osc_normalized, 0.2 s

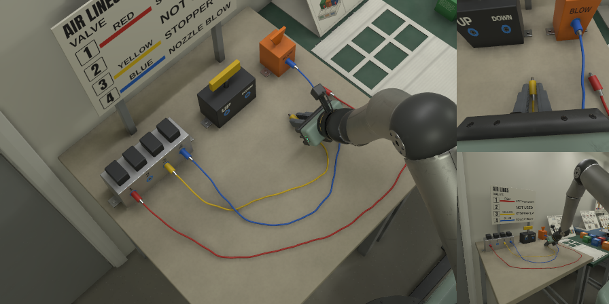R -132 -587 857, -1 -71 -71, -100 2 0, 13. Base. Camera 403 -187 2026, -27 -35 -89, -70 71 -7

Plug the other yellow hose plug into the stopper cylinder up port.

[0.100, -0.055, 0.095, 0.000, 0.000, 0.000, 1.00, 0.000, 0.000, 0.000]
